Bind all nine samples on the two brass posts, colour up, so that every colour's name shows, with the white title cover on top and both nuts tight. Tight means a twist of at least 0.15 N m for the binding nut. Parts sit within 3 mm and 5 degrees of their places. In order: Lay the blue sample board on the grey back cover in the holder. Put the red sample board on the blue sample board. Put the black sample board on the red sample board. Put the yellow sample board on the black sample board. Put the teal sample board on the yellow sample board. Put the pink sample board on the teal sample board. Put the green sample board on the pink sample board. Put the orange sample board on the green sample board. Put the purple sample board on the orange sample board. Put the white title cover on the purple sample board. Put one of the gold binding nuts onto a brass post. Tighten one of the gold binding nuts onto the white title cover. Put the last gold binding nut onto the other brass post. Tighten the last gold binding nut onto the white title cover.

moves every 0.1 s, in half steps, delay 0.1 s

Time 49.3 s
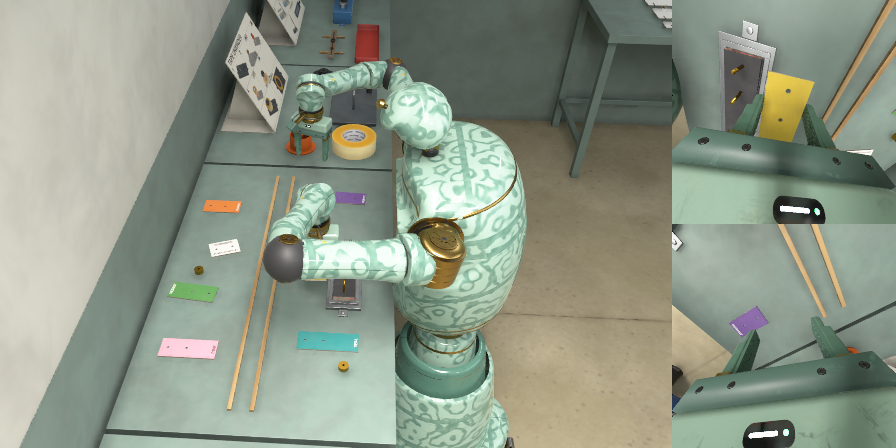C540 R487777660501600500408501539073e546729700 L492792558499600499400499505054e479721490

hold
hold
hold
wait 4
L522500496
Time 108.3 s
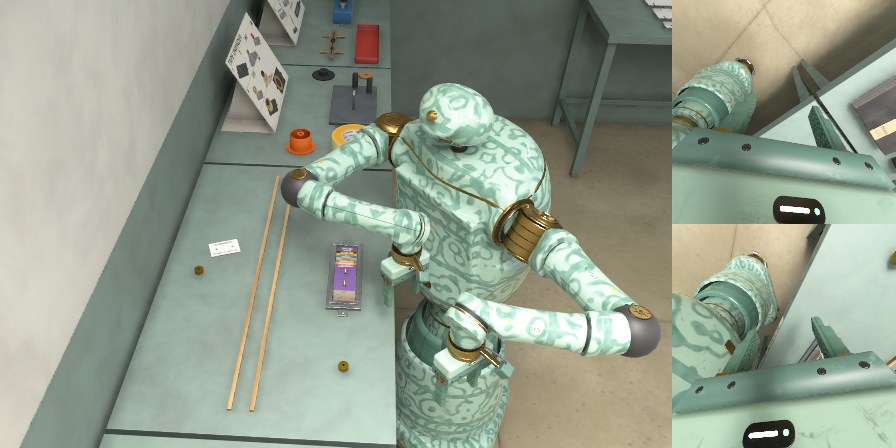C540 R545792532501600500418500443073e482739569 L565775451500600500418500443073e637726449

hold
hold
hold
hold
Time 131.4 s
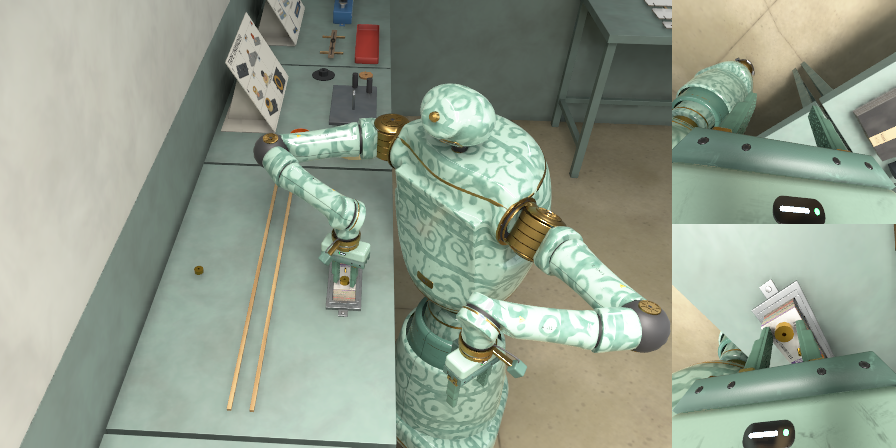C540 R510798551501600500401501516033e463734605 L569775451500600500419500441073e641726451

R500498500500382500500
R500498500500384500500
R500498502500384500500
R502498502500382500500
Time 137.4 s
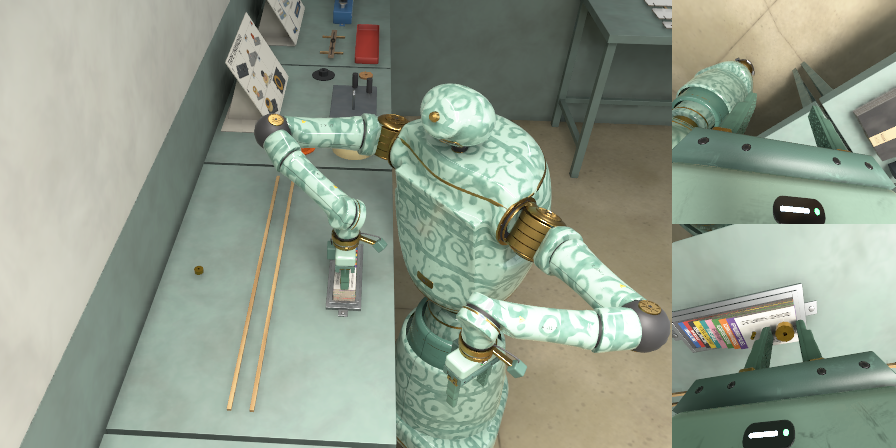C540 R510798551501600500506500400033e465719603 L569775451500600500419500441073e641726451

R500500500500544500500
R500500502500588500500
R502500502500612498500
R502500502500618498500
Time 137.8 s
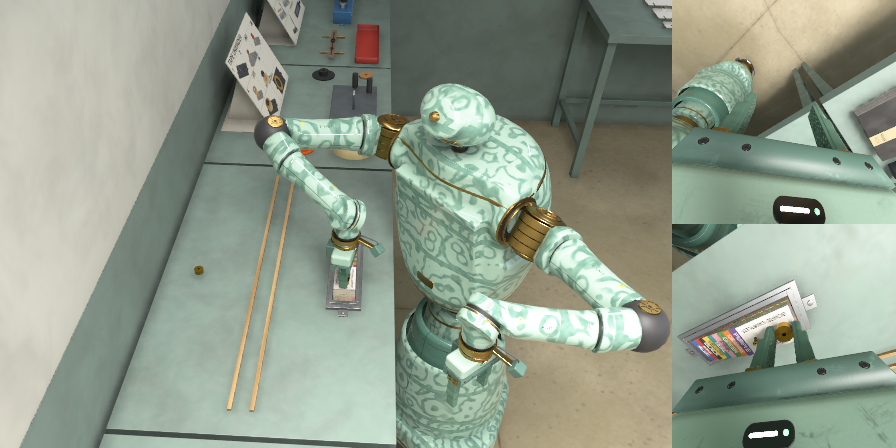C540 R510798551501600500455500410024e464723604 L569776451500600500419500441073e641726451

R500500502500618500500
R500500502500618500500
R500500502500618500500
R502500502500618500500
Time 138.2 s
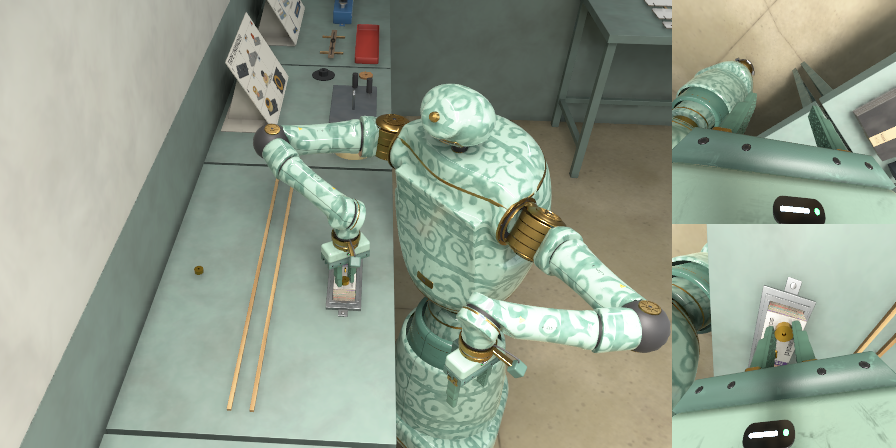C540 R510798551501600500403501475024e463730605 L569775451500600500419500441073e641726451

R502500502500616500500
R502500502498616500500
R500498502498618500500
R500500502500618498500
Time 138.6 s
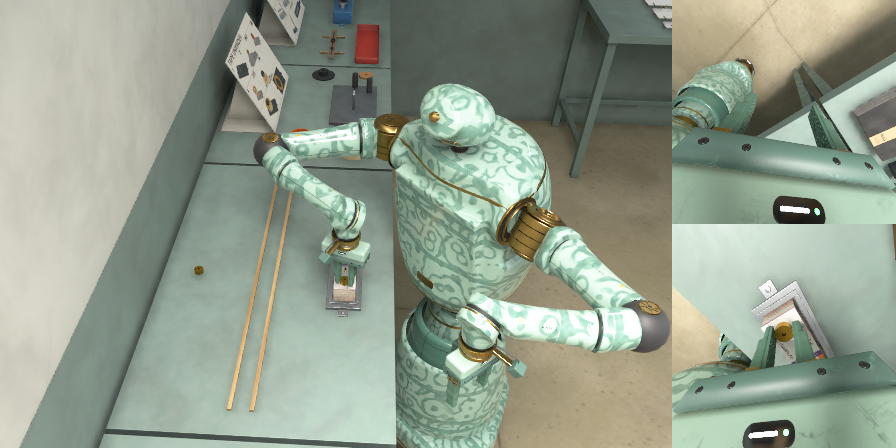C540 R510798551500600499418501557024e463737606 L569775451500600500419500441073e641726451

R502500502500618498500
R502498502500618500500
R502500500500616500500
R502500500498616498500
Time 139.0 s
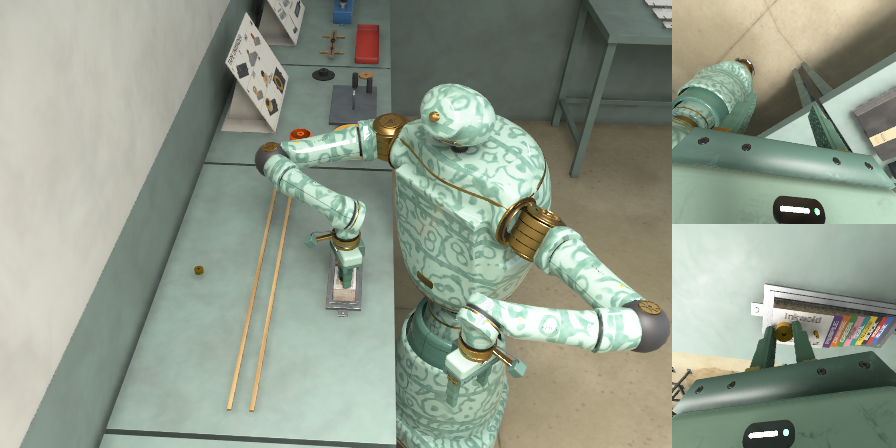C540 R510798551500600500479500598024e463743606 L569775451500600500419500441073e641726451

R502498500498618498500
R502500500500616498500
R502500500500616500500
R502498500500618500500
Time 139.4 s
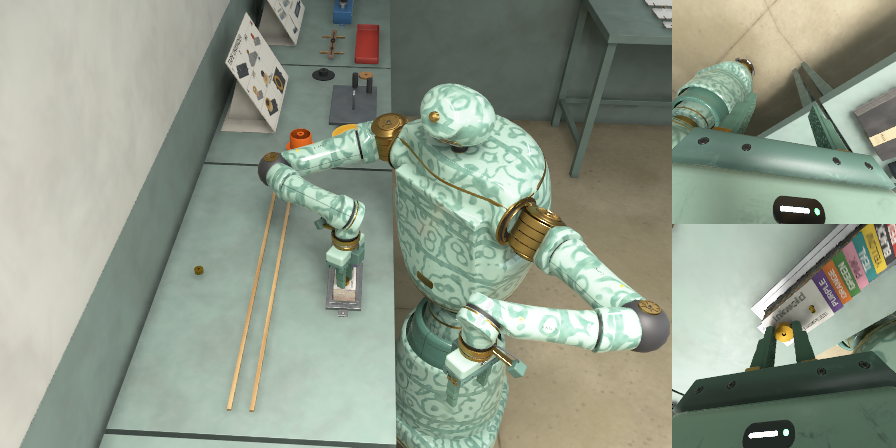C540 R510798551500600500568500573024e465753607 L569775451500600500419500441073e641726451

R500498500500618500500
R500500502498608498500
R502498502498570500500
R502498502500526500500
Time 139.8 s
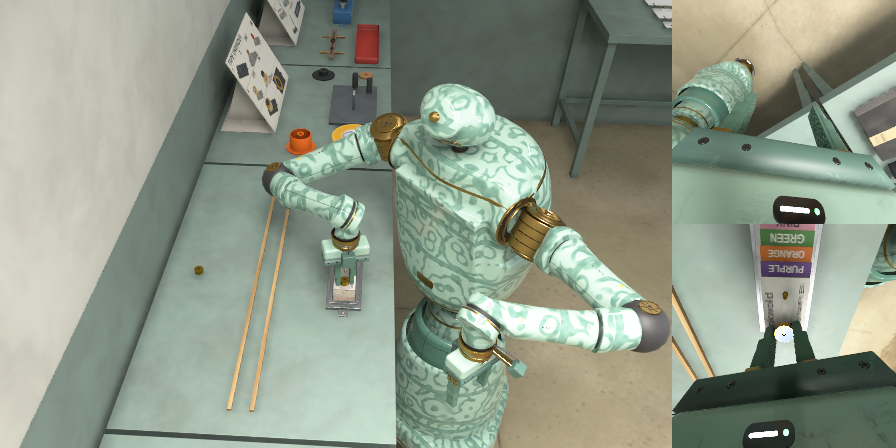C540 R510798551500600499599500510024e467760607 L569775451500600500419500441073e641726451

hold
hold
R500498500500452500510
R500498500500404500500
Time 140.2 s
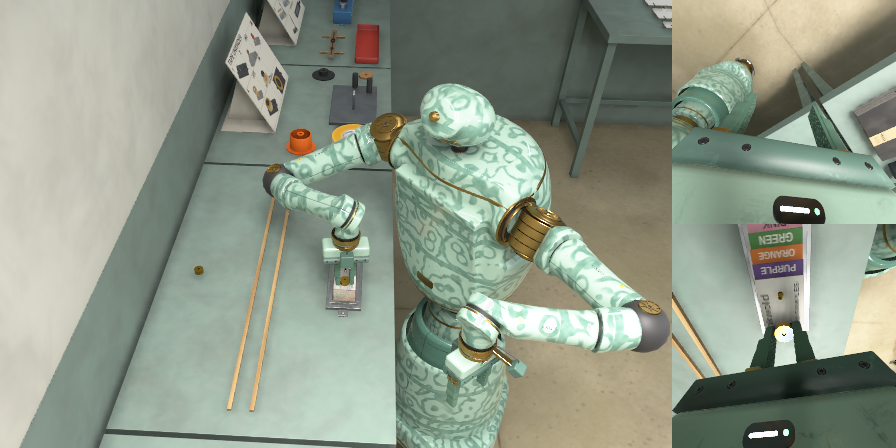C540 R510798551501600499598500520025e467759607 L569775451500600500419500441073e641726451

R500498500500384502500
R502500500500382502500e491466498
R500500502500382500500
R500498502500382500500
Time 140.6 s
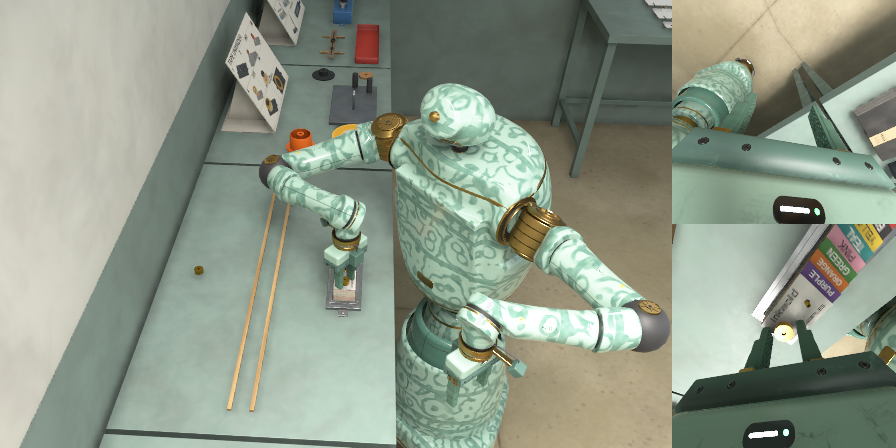C540 R510798551501600499549500587033e465751607 L569775451500600500419500441073e641726451

R500498502500384500500
R500498500500384502500
R500498500500384502500
R500498500500382500500
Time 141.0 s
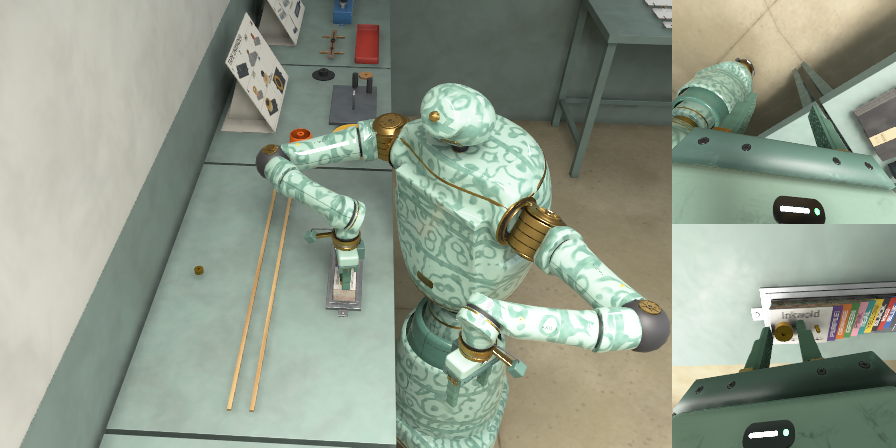C540 R510798551500600499467501594033e464743606 L569776451500600500419500441073e641726451

R500500502500382500500
R500500502500384500500
R500498500500382500500
R500498500500382500500
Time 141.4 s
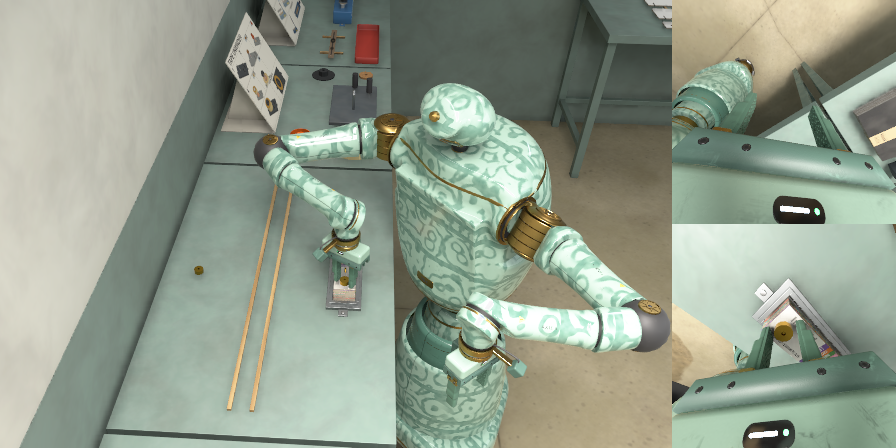C540 R510798551501600499407501536033e463735606 L569775451500600500419500441073e641726451

R500498500500384500500
R502498502500384500500
R502498502500384500500
R502500500500382502500
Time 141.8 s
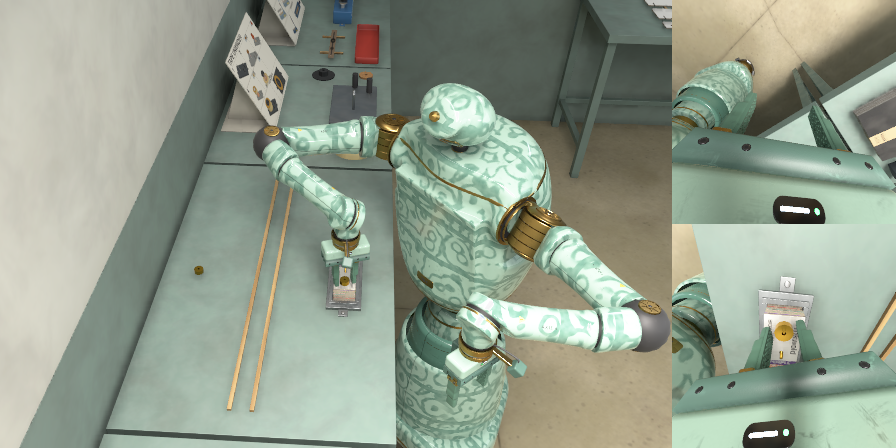C540 R510798551501600500411501454033e464728605 L569775451500600500419500441073e641726451

R500500500500382500500
R500498502500382500500
R500498502500382500500
R500498500500390500500
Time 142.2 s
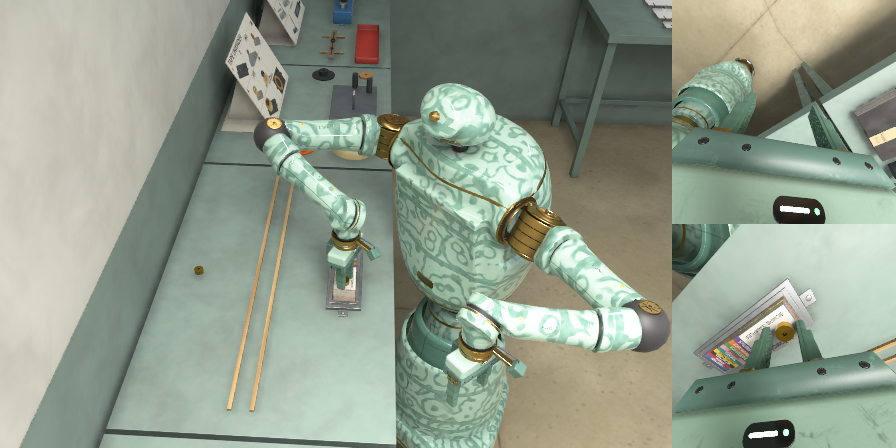C540 R510798551501600499477500403033e465722603 L569775451500600500419500441073e641726451

R500498500500434500500
R500500500500484500467
R500500502500544500500
R500498500500590500500
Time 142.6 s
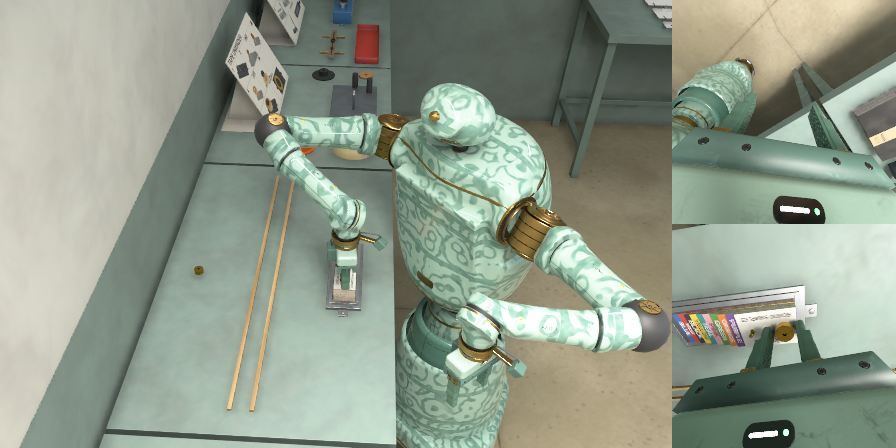C540 R510798551501600499494499400024e465720603 L569775451500600500419500441073e641726451

R502498502500612500500
R502498502500618500500
R500498502500618500500
R500500502500618498500
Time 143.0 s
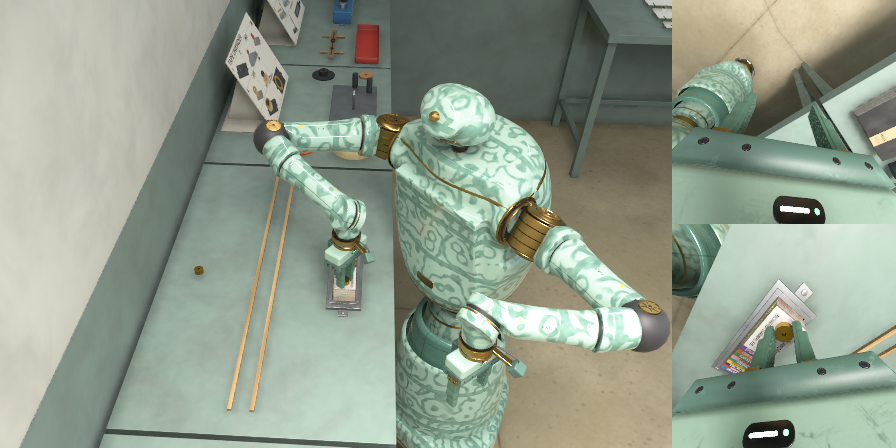C540 R510798551501600500429500429024e464725604 L569775451500600500419500441073e641726451

R500500502500618498500
R502498502500618500500
R502498502500616500500
R502498502500618500500
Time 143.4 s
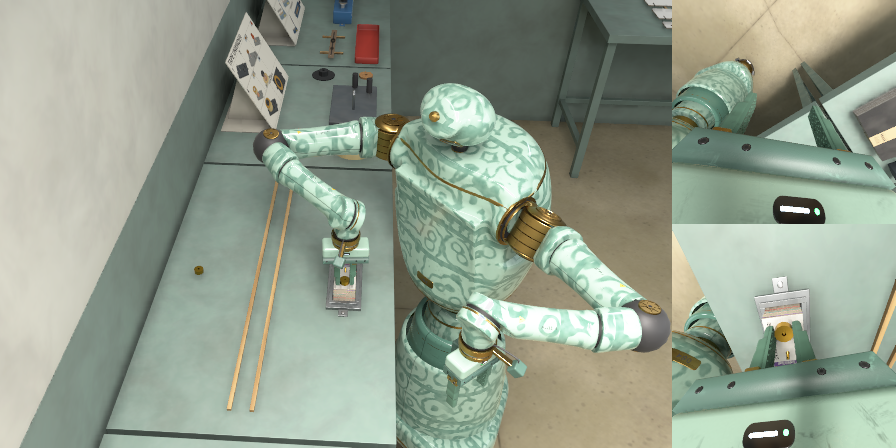C540 R510798551501600500402501518024e463734605 L569775451500600500419500441073e641726451

R500498502500618500500
R500500500500616500500
R500500500500616500500
R502498500498618500500
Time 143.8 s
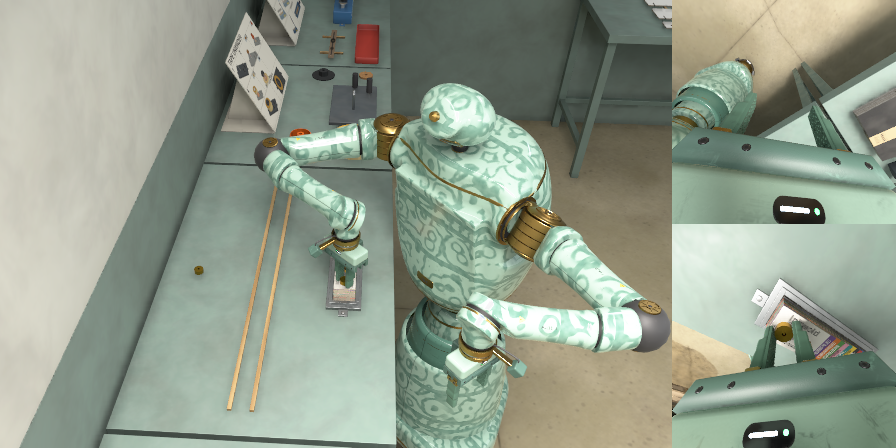C540 R510798551501600500440500580024e463739606 L569775451500600500419500441073e641726451

R502498502498618500500
R502498502498618500500
R500500500500616498500
R500500500500616498500
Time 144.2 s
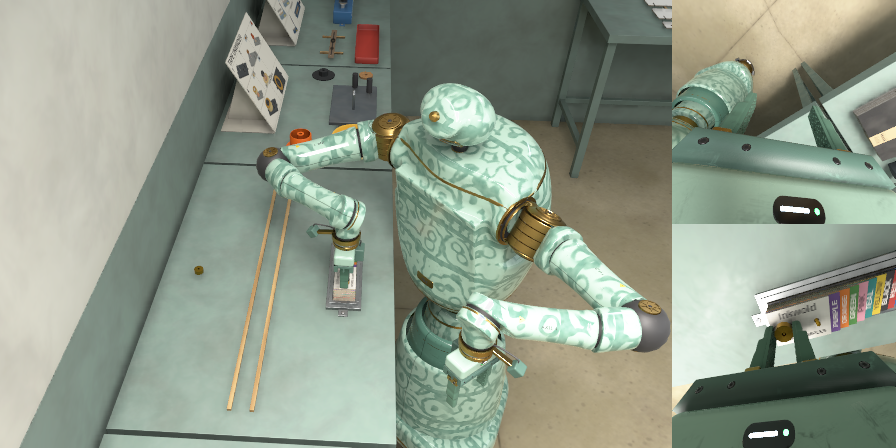C540 R510798551500600500521500598024e464747607 L569775451500600500419500441073e641726451

R502498500500616500500
R502498500498618500500
R502498500498618500500
R500498502500610500500
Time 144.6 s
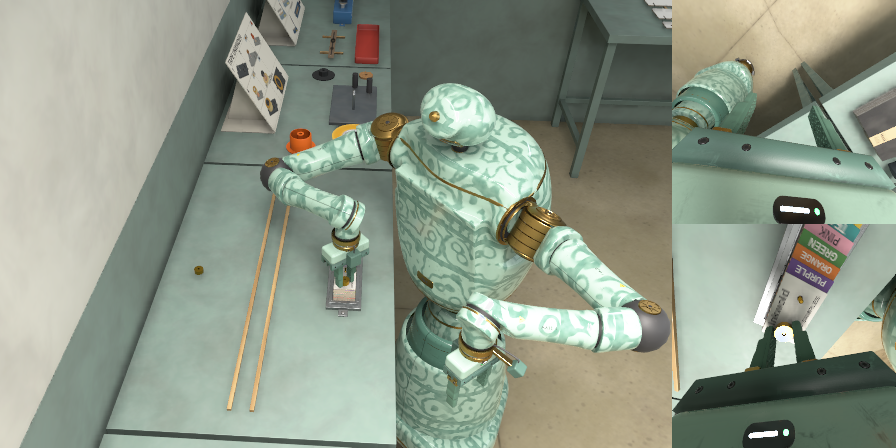C540 R510798551501600499588500548024e466755607 L569775451500600500419500441073e641726451

R500498502500570500500
hold
R502498500500504500500
hold
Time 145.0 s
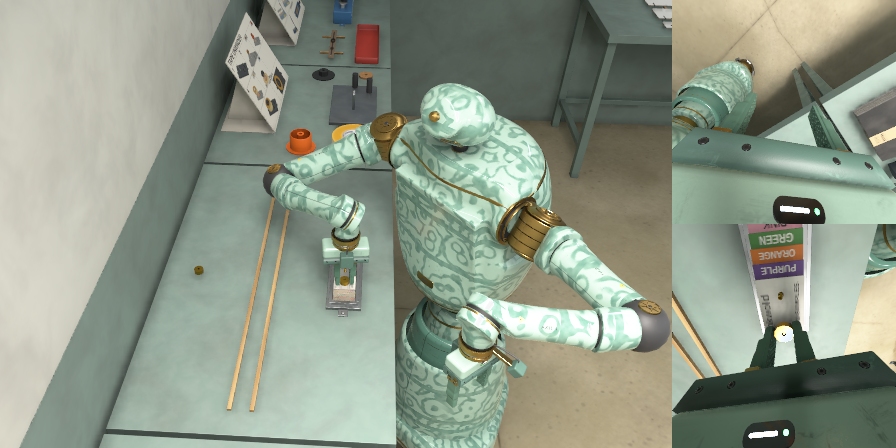C540 R510798551500600500600500508024e468760607 L569775451500600500419500441073e641726451

hold
R500498500500452500510
R500500500500404500509
R500498502500384500500
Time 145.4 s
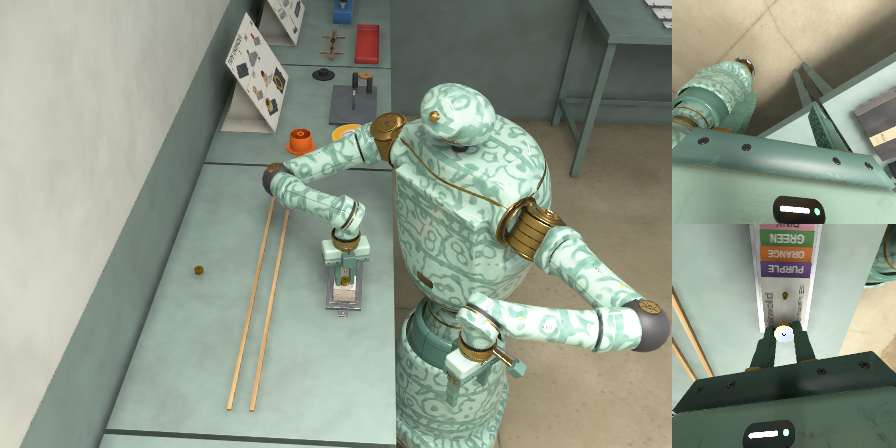C540 R510798550501600500592500540033e467757607 L569775451500600500419500441073e641726451

R500498502500384500500
R500498500500382500500
R500500500500382500500
R500500502500382500500
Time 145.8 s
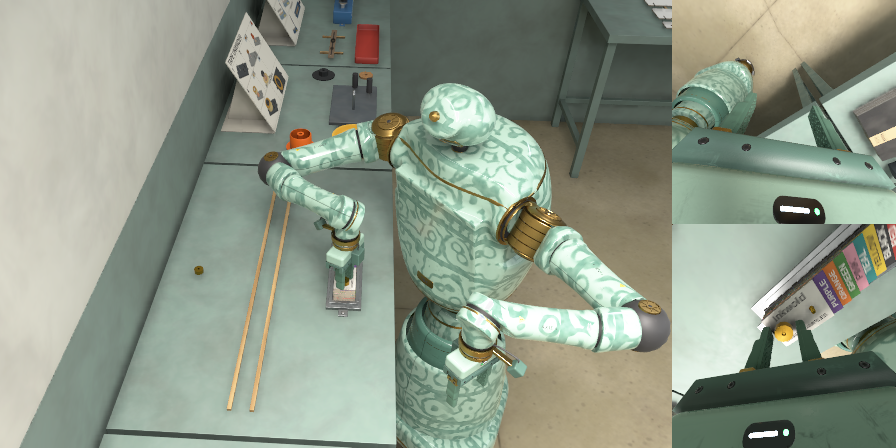C540 R510798551501600500529500596033e464749607 L569775451500600500419500441073e641726451

R500498502500384500500
R500498502500384500500
R502498500500384500500
R502498500500382500500
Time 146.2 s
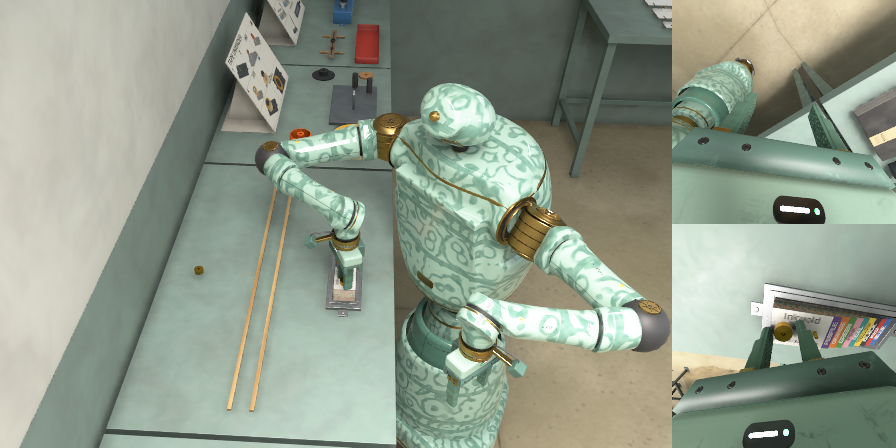C540 R510798551501600500448501585033e463741606 L569775451500600500419500441073e641726451

R500498500500382500500
R500500502500382500500
R500500502498384500500
R500498502498382500500
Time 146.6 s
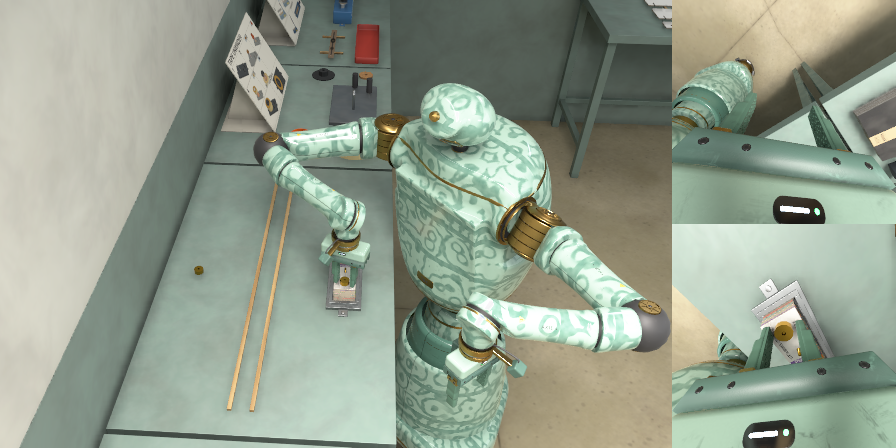C540 R510798551501600500401501516033e463733605 L569775451500600500419500441073e641726451

R500498500500382500500
R500498500500384500500
R500498500500384500500
R500498502500384500500
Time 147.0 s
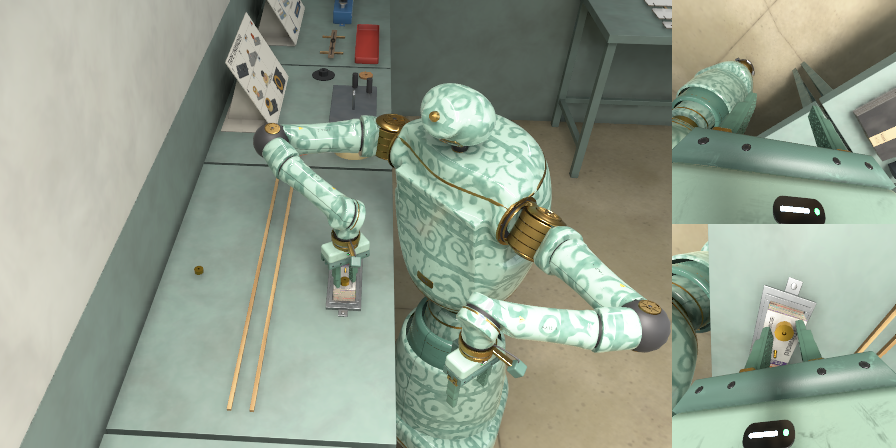C540 R510798551501600499423500436033e464726604 L569775451500600500419500441073e641726451

R502500502500382502500
R502500502500382502500
R500498500500390500500
R500498500502432500500
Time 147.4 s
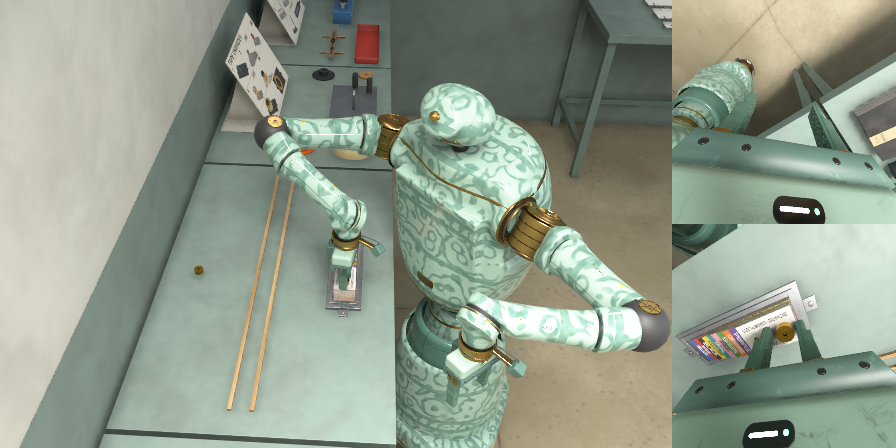C540 R511798551501600499487499401033e465721603 L569775451500600500419500441073e641726451

R500498500500484500467
R500500500500544500500
R500500502500590500500
R500500502500612500500
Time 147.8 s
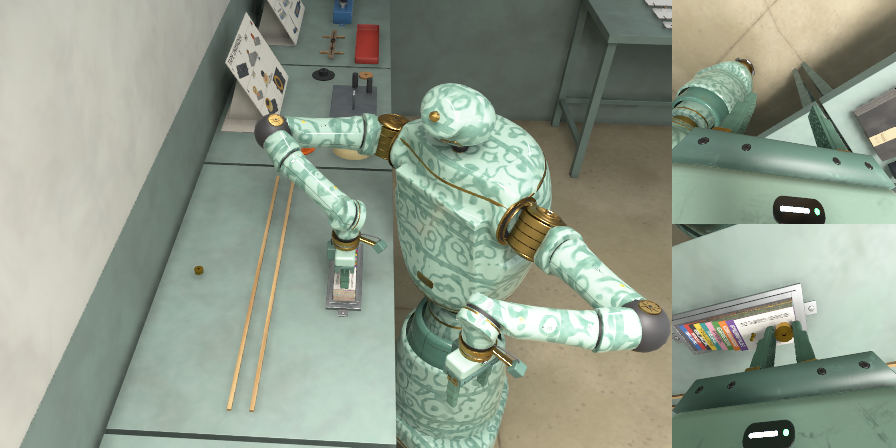C540 R510798551501600500475500403024e465721603 L569775451500600500419500441073e641726451

R500500502500618498500
R500498502498618498500
R502498502500618500500
R502500502500618500500
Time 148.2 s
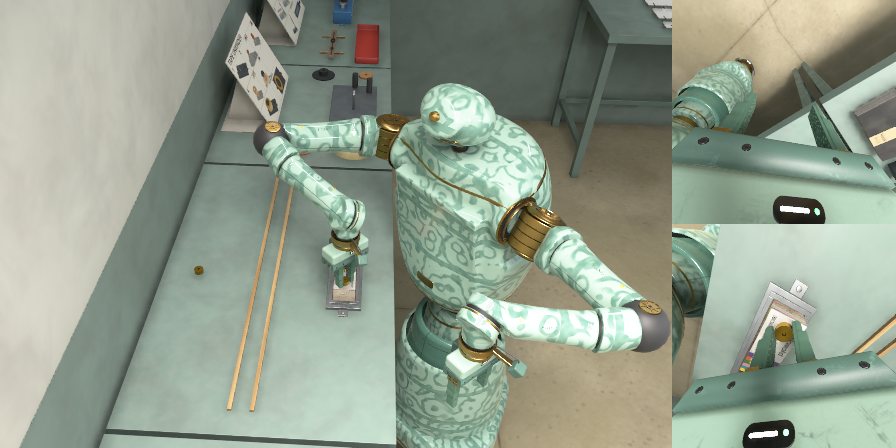C540 R510798551501600499411501455024e464728605 L569775451500600500419500441073e641726451

R500500502500618500500
R500498502500616500500
R500498502500616500500
R500498502500618500500
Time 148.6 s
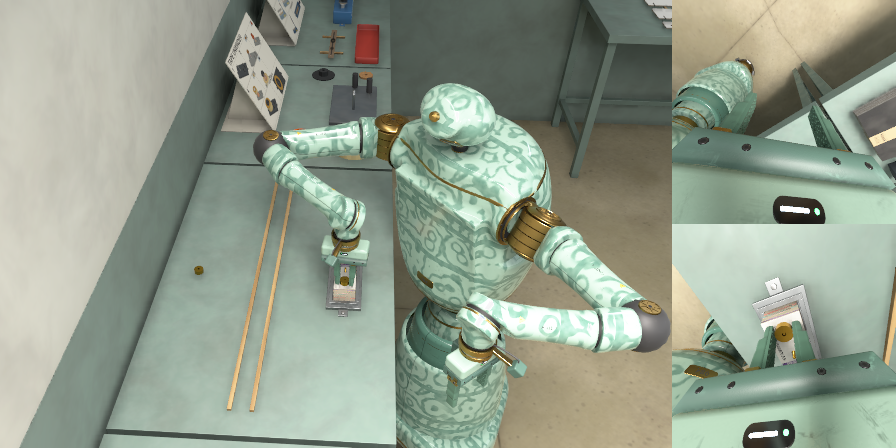C540 R510798551501600499407501538024e463735606 L569775451500600500419500441073e641726451

R502500502500618500500
R502500502500618500500
R502498502500618498500
R502498502498618498500
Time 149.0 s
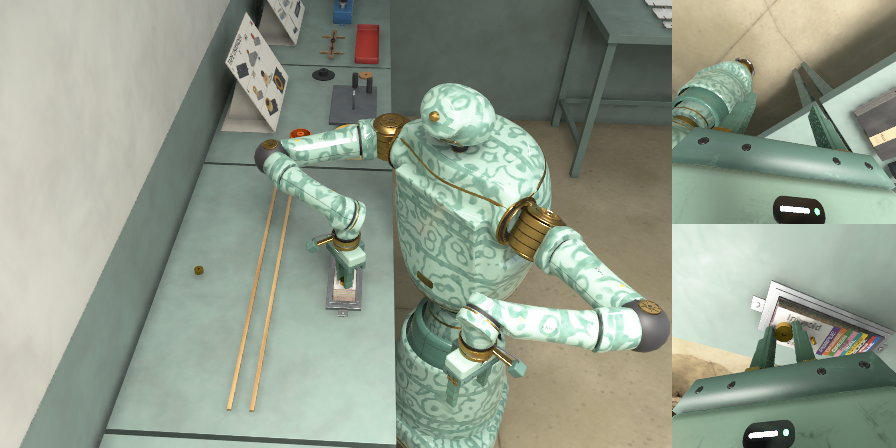C540 R510798551500600500469500595024e464743606 L569775451500600500419500441073e641726451

R502500500498616498500
R502500500500616498500
R502500500500618498500
R502498500500618500500
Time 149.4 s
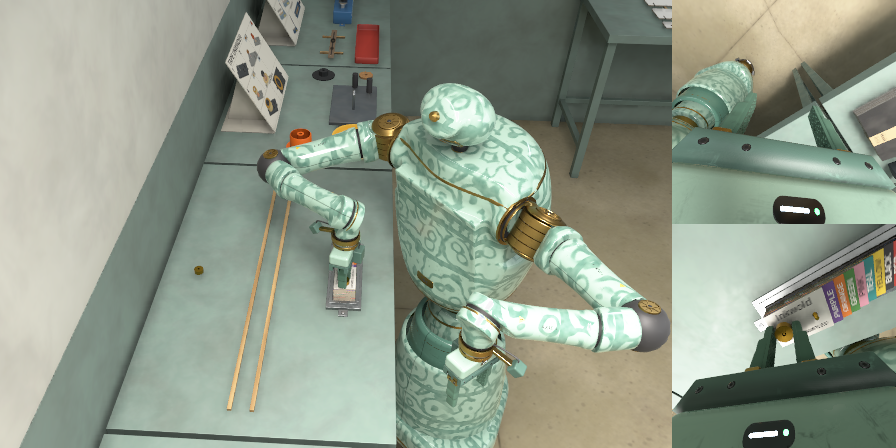C540 R510798551501600500541500591024e464749607 L569775451500600500419500441073e641726451

R502498500498618500500
R502498500498616500500
R502498500500608500500
R500498500500570500500
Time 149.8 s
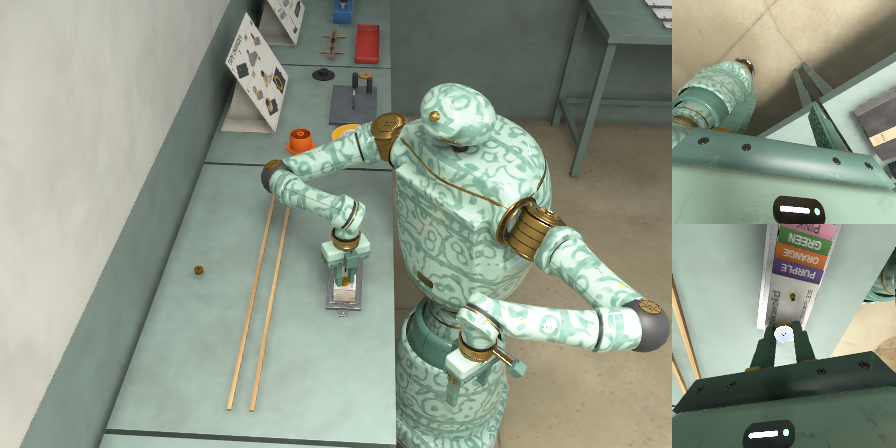C540 R510798551500600500598500520024e467759607 L569775451500600500419500441073e641726451

hold
hold
hold
R502500502500452500510
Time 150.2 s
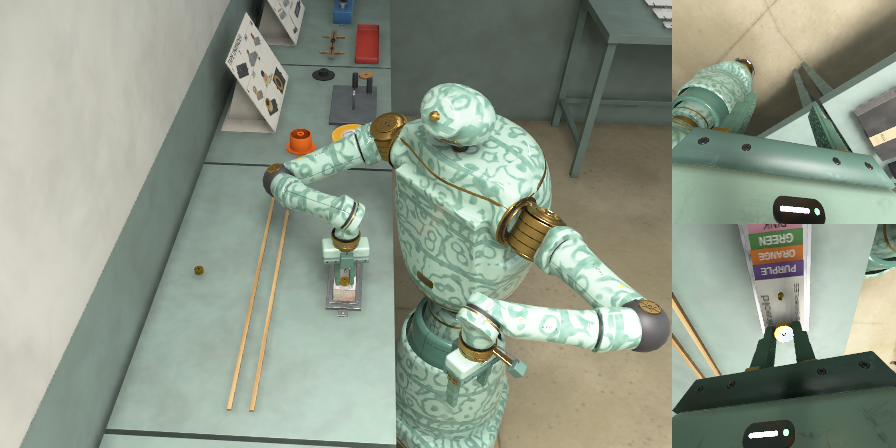C540 R510798551500600500600500508024e467760607 L569775451500600500419500441073e641726451

R502500502500402500500
R500498500500380500500
R500498500500380500500
R500500502500382500500
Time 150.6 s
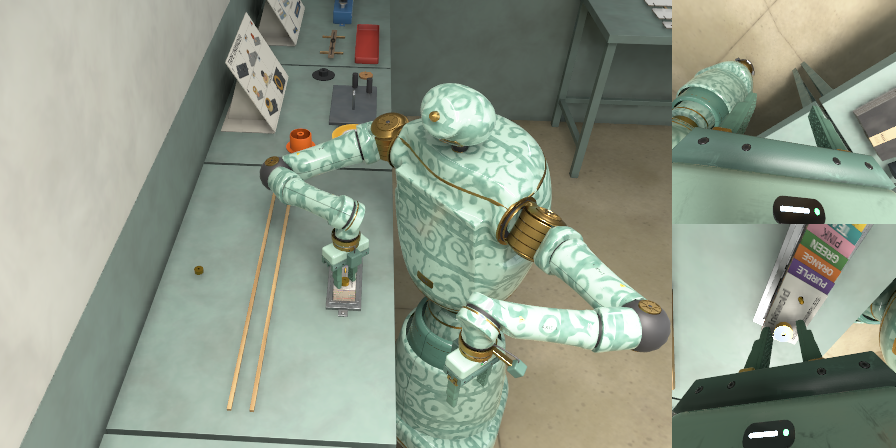C540 R510798551501600500565500576034e465752607 L569775451500600500419500441073e641726451

R500500502500380500500
R500498500500380500500
R500498500500382500500
R500498502500380500500
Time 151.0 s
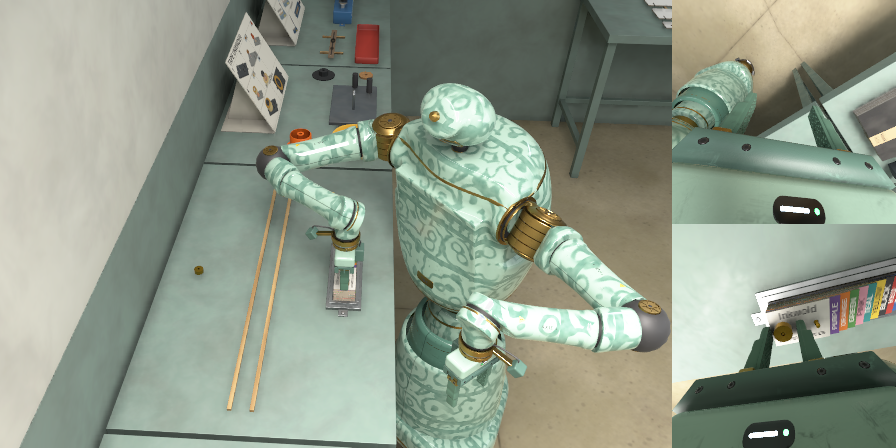C540 R510799551501600500484500599034e464744606 L569775451500600500419500441073e641726451

R500498502498382500500
R500498502498382500500
R502500500500390500500
R502500500500430500500
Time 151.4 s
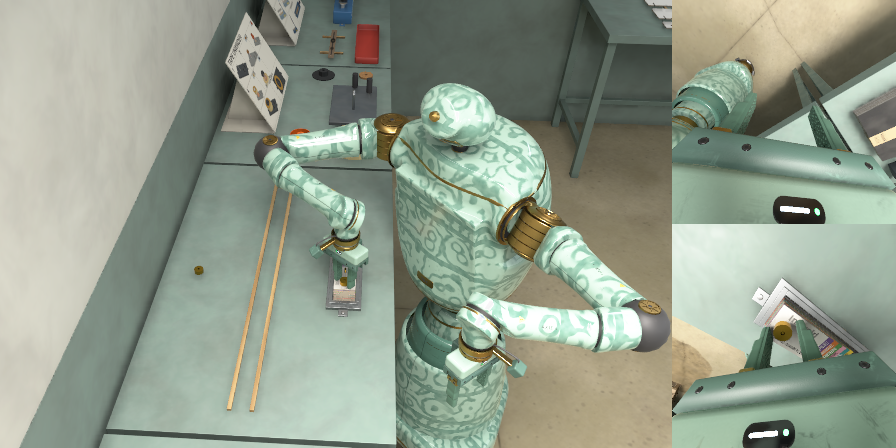C540 R510799551501600499415501553034e463736606 L569775451500600500419500441073e641726451

R500498500500480500466
R500498502500526500500
R500498500500556500500
R500498500500568500500
